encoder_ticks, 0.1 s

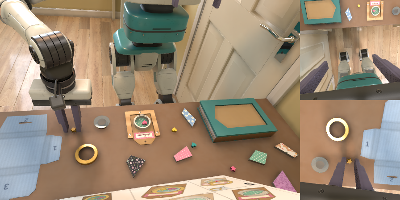R joints 76 58 -75 87 -97 92 35, 500 -373 20, -1 0 -100, -13 -99 0, 24. L joints 134 17 -90 97 -47 97 -97, 319 20 310, 0 0 -100, 0 -100 0, 128. Torso joints 286. Camera 869 -306 509, -64 28 -71, 26 96 13
2908,2708,1194,3032,940,3099,2446,24,3568,2240,1028,3152,1515,3153,946,128,286

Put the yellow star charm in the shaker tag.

2904,2707,1193,3032,937,3093,2447,24,3568,2240,1028,3152,1516,3153,946,128,286
